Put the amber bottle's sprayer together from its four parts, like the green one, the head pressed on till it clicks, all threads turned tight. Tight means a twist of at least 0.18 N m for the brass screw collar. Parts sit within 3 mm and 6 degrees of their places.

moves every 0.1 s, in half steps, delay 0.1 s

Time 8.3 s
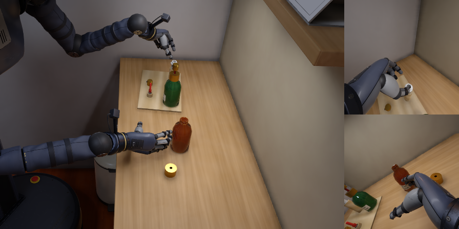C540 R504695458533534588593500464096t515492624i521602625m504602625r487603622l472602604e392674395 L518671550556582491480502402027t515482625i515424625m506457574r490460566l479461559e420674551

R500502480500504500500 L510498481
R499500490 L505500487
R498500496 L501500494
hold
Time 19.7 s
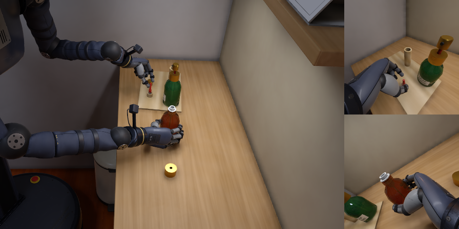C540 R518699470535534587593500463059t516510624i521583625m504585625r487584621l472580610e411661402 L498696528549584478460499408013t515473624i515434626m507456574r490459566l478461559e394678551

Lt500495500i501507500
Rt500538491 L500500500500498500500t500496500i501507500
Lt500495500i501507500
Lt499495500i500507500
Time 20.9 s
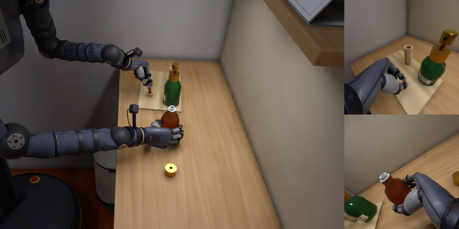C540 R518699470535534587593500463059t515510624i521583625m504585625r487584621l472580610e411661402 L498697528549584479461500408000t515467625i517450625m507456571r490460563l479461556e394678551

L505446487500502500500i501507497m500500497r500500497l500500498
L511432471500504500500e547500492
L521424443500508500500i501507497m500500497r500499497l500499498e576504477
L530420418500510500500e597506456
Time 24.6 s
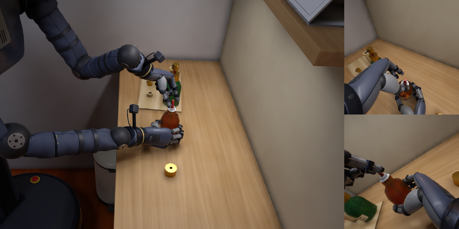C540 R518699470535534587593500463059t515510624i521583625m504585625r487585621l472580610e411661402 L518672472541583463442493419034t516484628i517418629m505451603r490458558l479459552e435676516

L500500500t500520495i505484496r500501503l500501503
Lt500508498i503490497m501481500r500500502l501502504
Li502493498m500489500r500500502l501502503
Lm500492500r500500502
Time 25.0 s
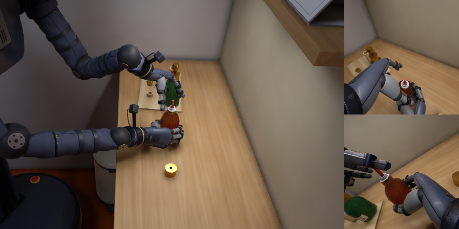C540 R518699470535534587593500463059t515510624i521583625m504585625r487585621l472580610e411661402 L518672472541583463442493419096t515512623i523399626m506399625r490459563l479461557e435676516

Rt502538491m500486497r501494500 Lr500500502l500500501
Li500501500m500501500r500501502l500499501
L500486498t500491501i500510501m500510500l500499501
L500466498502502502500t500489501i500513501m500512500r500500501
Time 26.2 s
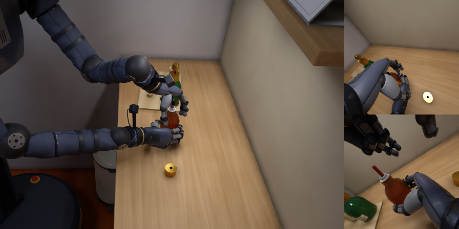C540 R518699470535534587593500463059t515510624i521583625m504585625r488585621l472580610e411661402 L519672446518596477430496429067t515493624i524411626m506411625r490460566l479461559e448664497

L504586419526522517500t500496500i500503500m500503500r500500499e523460455
Rt503538491 L506594429524520515500t500502500i500501500m500501500r500500501l500500501e527452460
L506590449520516512500e524454467
L502578468513512508500e517464474
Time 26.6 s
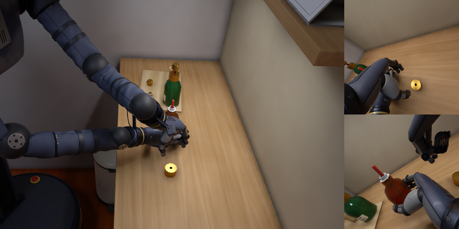C540 R518699470535534587593500463059t515510624i521583625m504585625r488585621l472580610e411661402 L519691430504600495420500440062t515491624i523414626m506414625r490460566l479461560e452656485

L500556486507506505500e512478484
L502532496502502504500e507488493
L502512500500502502500e504496500
Le502500502
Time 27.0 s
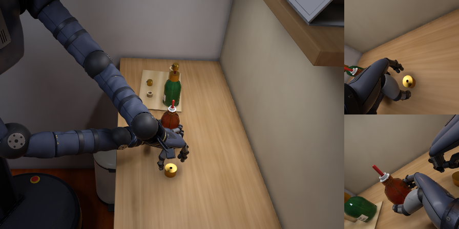C540 R518700470535534587593500463059t515510624i521583625m504585625r488585621l472580610e411661402 L520701427500600500418500443064t515492624i523414626m506413625r490460566l479461560e455650481

hold
hold
hold
L498510498t500495500i500504500m500505500
L498522498e500498498
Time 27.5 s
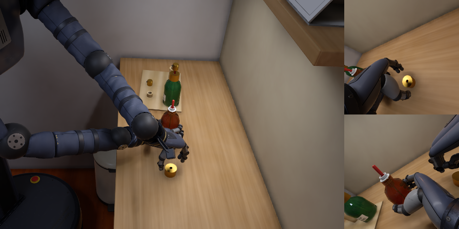C540 R518700470535534587593500463059t515510624i521583625m504585625r488585621l472580610e411661402 L520701427500600500418500443063t515492624i523414626m506414625r490460566l479461560e455650481

L498526500i500505500m500505500e502496498
L500524502t500496500i500505500m500504500e502496498
L500522500i500501500m500502500r500500499l500500499e502498496
L500520500t500492499i500503500m500504499r500500497l500500498e502498498
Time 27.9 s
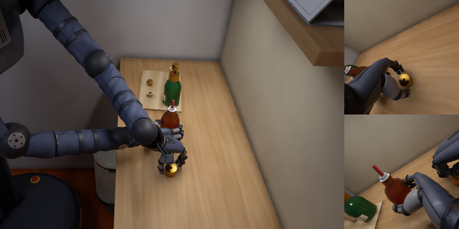C540 R518700470535534587593500463059t515510624i521583625m504585625r488585621l472580610e412661402 L520707427500600500418500443051t515486624i523420626m506420626r490460566l479461560e455649481

Lt500495500i500507500m500507500r499500500l501500500e504496498
L500504500t500489500i500512500m500512500r500500501l500500501
Lt500490500i500512500m500512500l500500501
Lt500499500i500501500m500501500
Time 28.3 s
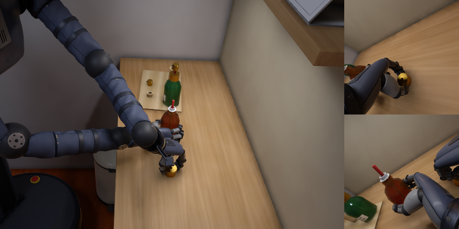C540 R518700470535534587593500463059t516510624i521583625m504585625r488585621l472580610e412661402 L520709427500600500418500443034t515478625i524429626m506429626r490460566l479461560e456648481

Lt500494498i500503498m500502498r500500499l500500499
Lt501486496i499506498m500505497r500500497l501500497
Lt501482495i499508498m500507497
Lt501484496m500507498r500500497l501499497
Lt501483496i499510498m500509498r500500497
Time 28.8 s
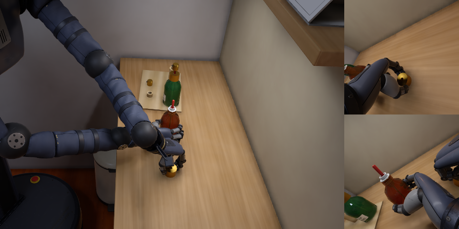C540 R518700470535534587593500463059t516510624i521583625m504585625r488585621l472580610e412661402 L520709427500600500418500443032t515476624i524429625m506430625r490460564l479461557e456648481

Lt501489498i499507499m500506499l500500498
L500496500500498500500r500500497l500500498
L500480500l500500498e513488507
L500462502500496500500r500499497l500499498e522480513
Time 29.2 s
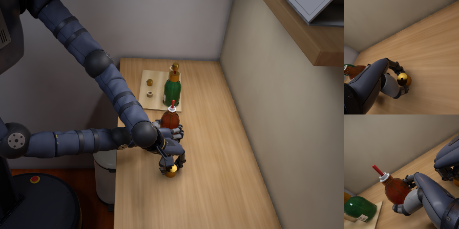C540 R518700470535534587593500463059t516510624i521583625m504585625r488585621l472580610e412661402 L520708427500600500418500443032t515477624i524429625m506430625r491460560l479460554e457648481

L500438514500486500500t501487497m500506498l500499498e526478517
L497418527500472500500t501488498r499499498
L497402543500458500500t501487497i499507498l500499499
L499402555500452500500t501485497i499508498m500507498r499499499l500499499
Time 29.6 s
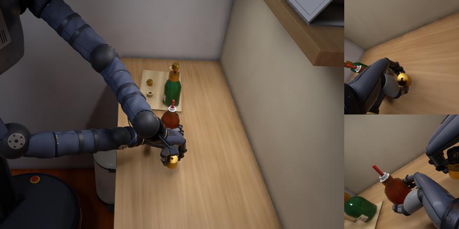C540 R518700470535534587593500463059t516510624i521583625m504585625r488585621l472580610e411661402 L519694431500600499427500432032t515477624i524430625m506430625r490459557l479459552e461643485

L500422548500458500500t501483496i499509498m500508497e524470515
L499446538500468502500t501482496r500498499e539442525
L498458534502472502500e548418532
L500458536502472502500e544410531
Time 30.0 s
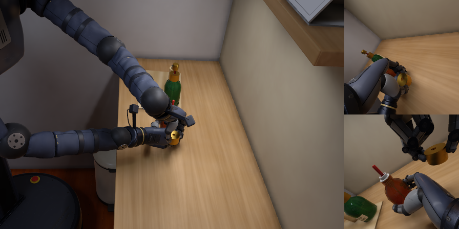C540 R518700470535534587593500463059t516510624i521583625m504585625r488585621l472580610e412661402 L519680439500600499446499416031t515477624i524430625m507431625r490458556l478458551e466637488

L499452542500468502500e538406532
L497436561500456502500e535388540
L498428581500448502500e529382553
L497430593500446502500e522394562
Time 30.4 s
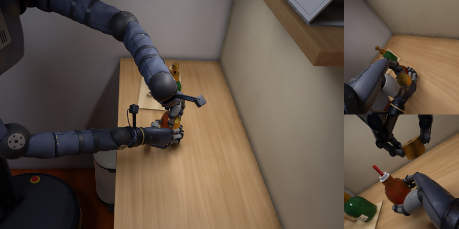C540 R518699470535534587593500463059t516510624i521583625m504585625r488584621l472580610e411661402 L519670448501600500469500405031t515477624i524430625m507430625r490457556l478458551e475617496

L497448591500452502500e509420561
L497484573500464502500e504452548
L498512549500476502500e502482530
L499520524500486502500t501486497i499508498m499506498e501496510
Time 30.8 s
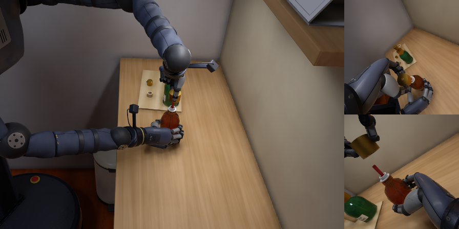C540 R518699470535534587593500463059t516510624i521583625m504585625r488584621l472580610e412661402 L518660467501600500502500400031t515477624i524430625m507430625r490457556l478458551e478600508

L501512508t501488498i499507499m499505499e500494500
Rt501538492m501486497r500494500 L500506500
hold
Lt501488497
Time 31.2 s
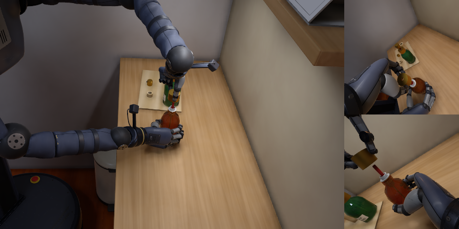C540 R518699470535534587593500463059t516510624i521583625m504585625r488584621l472580610e411661402 L518663470500600500508500400032t515477624i524430626m506430625r490457556l478458551e478599509

hold
hold
L500512498500500498500e500496496
L500524496e499496490
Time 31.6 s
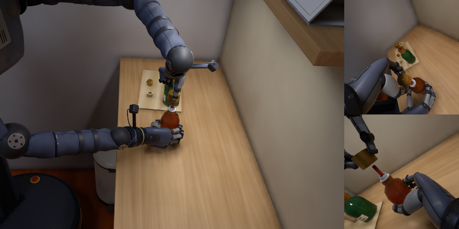C540 R518700470535534587593500463059t516510624i521583625m505584625r488584622l472580610e411661402 L518663470500600500508500400032t516477624i524429626m506430625r490457556l478458551e478599509

L500530498500500498500e499500492
L500530500e500508496
L500528500e500514498
L500524500
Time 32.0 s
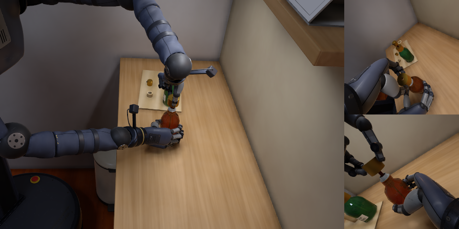C540 R518700470535534587593500463059t516510624i521583625m505584625r488584622l472580610e412661402 L518669469501600500508500400032t516477624i524429626m506430625r490457556l478458551e478599507

L500522500
L498522500
L498520500
L498518500
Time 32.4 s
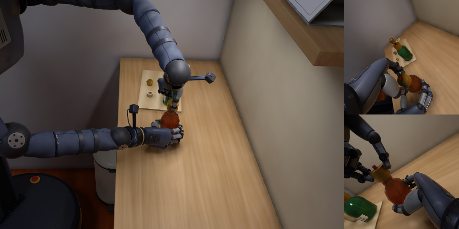C540 R518700470535534587593500463059t516510624i521583625m505584625r488584622l472580610e412661402 L518674469501600500508500400032t516477624i524429626m506430625r490457556l478458551e478602507

hold
L500502500
Lt501486497i499508498m501506498
Lt501488497i499507498m501505498
Lt501487497m500506498
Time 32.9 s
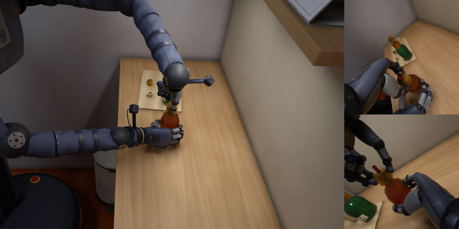C540 R518700470535534587593500463059t515510624i521583625m505584625r488584622l472580610e412661402 L518677469501600500508500400032t515477624i524430625m506430625r490457556l478458551e478603506

Lt501488498m500505499
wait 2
L500502500498546500500t501486497i499508499m500506498
L500502500498594500500t501484496i499509498m500507498e503466554
L500502502500614500500t501482496m500508498
L500502502500616500500e495464579
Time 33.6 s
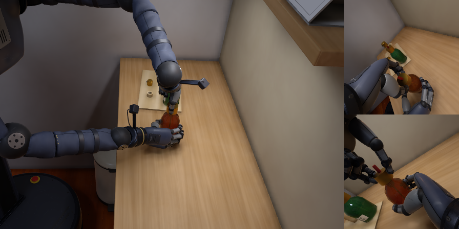C540 R518699470535534587593500463059t516510624i521583625m505584625r487584622l472580610e412661402 L518677469501600499476499403032t516477624i523430625m506431625r490457556l478458551e478600512

L500502502500616500500i499509498
L500502500500616500500t501482495e485474592
L500502500498614500500
L498502500498614500500
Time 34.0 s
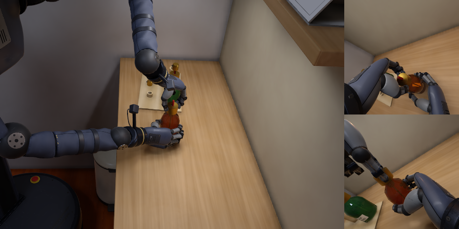C540 R518699470535534587593500463059t516510624i521583625m505585625r487584622l472580610e412661402 L518677470500600499411499455031t515477624i523430625m506431625r490457556l478458551e477594529

L500502502498612500500
L500502502500608500500
L502502500498590498500
L502502500498568500500
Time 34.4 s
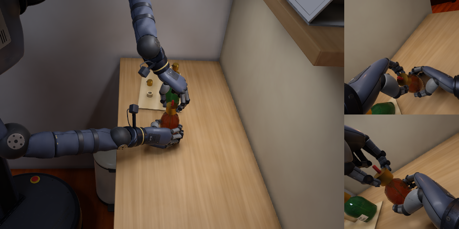C540 R518700470535534587593500463059t515510624i521583625m505584625r487584622l472580610e411661402 L518677470499600500406499534031t516477624i523430625m506431625r490457556l478458551e471593547

L500502500500556502500
L500502500500552500500
L502502500498552500500t501485497i499508499m500506498e498504504
L502502500500552500500t500487497i500507498m500505498e496534517
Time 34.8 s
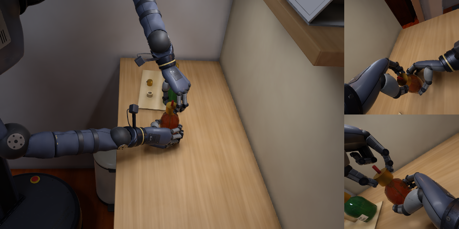C540 R518699470535534587593500463059t515510624i521583625m505584625r488584622l472580610e411661402 L518677470499600500434499575031t516477624i523430625m506431625r490457556l478458551e469592551

L502502500500550500500t500485497i499508498m500506498e498558516
L500502500500550500500t500483496i499509498m500507498e498566516
L500500500500554500500t501482495e498566504
L500500498500568500500e503576488
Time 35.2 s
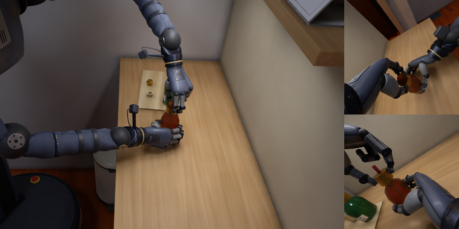C540 R518699470535534587593500463059t515510624i521583625m505584625r488584622l472580610e411662402 L518677470499600501466499594031t515477624i524430625m506431625r490457556l478458551e469605553

L500502498500582500500e510572467
L500502500498570500500t500490498i499505499m500504499
L500502500498536500500t500499500i500501500m500501500
Lt500502500i500499500m500499500
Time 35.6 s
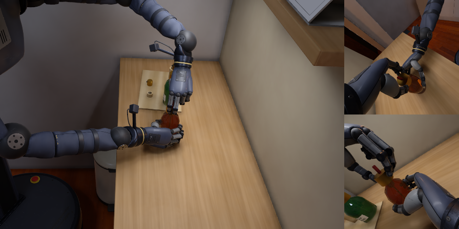C540 R518700470535534587593500463059t515510624i521583625m505584625r488584622l472580610e411662402 L519677470499600500514500599032t516477624i523429625m506430625r490457556l478458551e471615547

L498500500502500500500t500502500i500497500m500497500
L500500500502482500500t500503500i500496500m500496500
L502500500502452498500t500505500i500494500m500493500r500501502l500501501
L500500502502428498500t500505500i500496500r500502504l501502503e481472545
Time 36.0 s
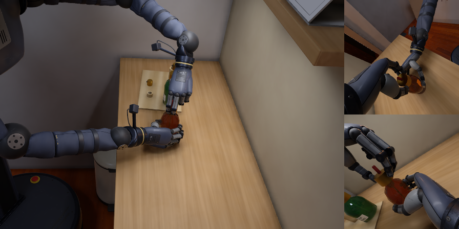C540 R518700470535534587593500463059t515510624i521583625m505584625r488584622l472580610e411661402 L518677470499600501510499599038t516480624i524426626m506427625r490457556l478458551e471614548

L498498502500424498500t500503500r500503505l501503504
L498496498498432498500r500501506l500501505
L498498498498436500500e497468510
L498500498500438500500r500499503l500500503
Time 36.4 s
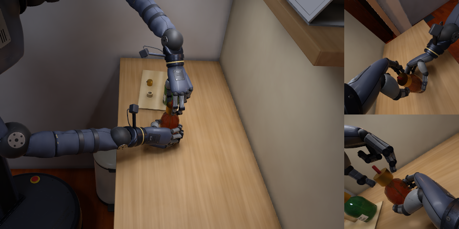C540 R518700470535534587593500463059t515510624i521583625m505584625r488584622l472580610e412661402 L518677470499600501460499592047t515484624i524423626m506422625r490460562l479461556e468609556

L498498498500436500500r500500502
L498498498500432500500r500500502
L500498500500430498500l501500501e508502485
L502500500500420498500r500500501
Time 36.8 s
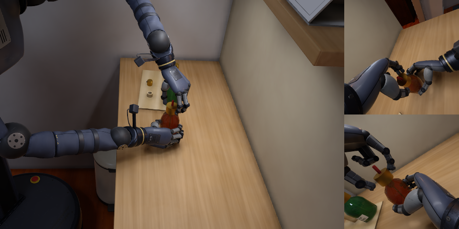C540 R518699470535534587593500463059t515510624i521583625m505584625r488584622l472580610e412661402 L518677470499600500423499564047t516485624i524423626m506422625r490459565l478461558e468606556

L502500498500404500500
L500500496500392500500e532510430
L500500496502388500500
L502498498502386500500
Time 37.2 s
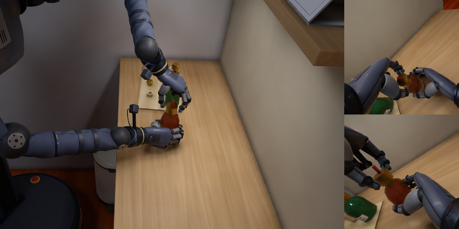C540 R518700470535534587593500463059t515510624i521583625m505584625r488584622l472580610e411661402 L518677470500600499400500492047t516485624i524423626m506422625r490459566l479461559e474608542

L500500498502386502500e524520400
L500500500502386502500
L498502498502384502500e510524402
L496504498502384502500e507502405
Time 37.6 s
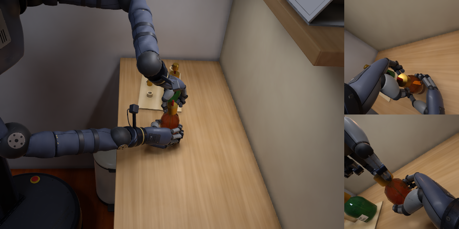C540 R518700470535534587593500463059t515510624i521583625m505584625r488584622l472580610e412661402 L519677469501600499431500428047t516485624i524423626m506422625r490459566l479461559e477612527

L496502498502386502500e503476409
L500496498500410502500t499492500i500509500m500509500e503470425
L500496500500452500500t499488500i500512500m500512500
L500498502500486500500t500489500i500511500m500512500e501492488
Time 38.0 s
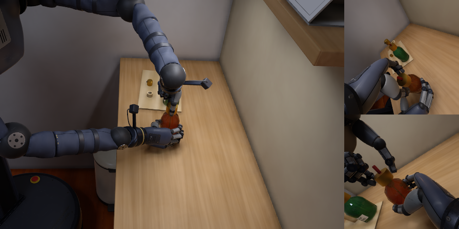C540 R518699470535534587593500463059t515510624i521583625m505584625r488584622l472580610e411661402 L518677469500600500502500400043t515483624i524425626m506424626r490459566l479461559e478609509

Lt500501500i500501499m500501499
Lt501493498i499502499m500502498r500500499l500500499
Lt502485496i499505498m500506497r500500497l500500497
L500500498t502482496i499508498m499508497
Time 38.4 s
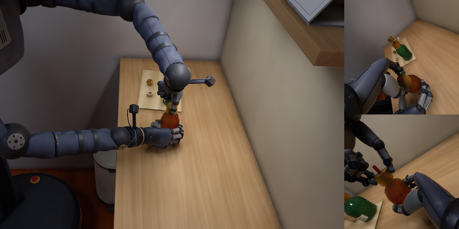C540 R518699470535534587593500463059t515510624i521583625m505584625r488584622l472580610e411661402 L518677470500600500508500400034t515479624i524431625m507429626r490459566l479461559e478608507

Lm499509497r500500497l501500497
Lt501483496i499510498m500511497r500500497
Ll501499498
Lm500510497r500500497l500500498
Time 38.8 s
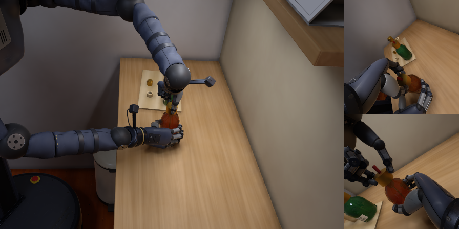C540 R518699470534534587593500463059t515510624i521583625m505584625r488584622l472580610e411661402 L518677469500600500508500400031t515477624i524431625m506430625r490459562l479461555e478608507

L500500500500524500500
L500500500500570500500t501482496r500499497l500500498e503472540
L500500500500604500500
L498500500500614500500
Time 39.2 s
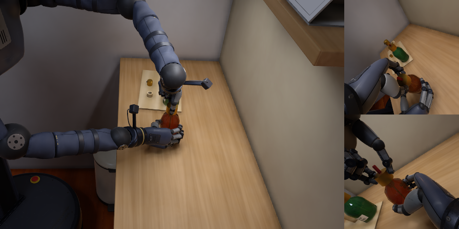C540 R518699470535534587593500463059t515510624i521583625m505584625r488584622l472580610e411661402 L519677469500600500485500401031t515477624i524431625m506430625r490459559l479461553e478606511

L498500502500614500500r499499498l500499499e494472585
L498500500498614500500
Rt502539491m499486497r501494499 L498500500498614500500e481478597
L498500500500614500500r500499499l500499499
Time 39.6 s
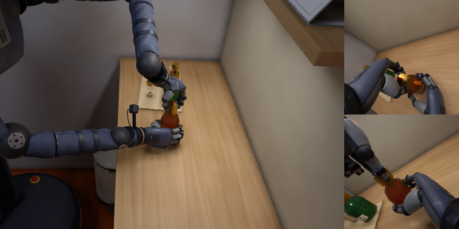C540 R518700470535534587593500463059t515510624i521583625m505584625r488584622l472580610e412661402 L518677469500600500416500445031t515477624i524432625m506430625r490458557l478459551e477600528

L500500502500614500500e471484590
L500500502498612500500
L500500500498600500500e473488562
L500500500498578500500e485478528
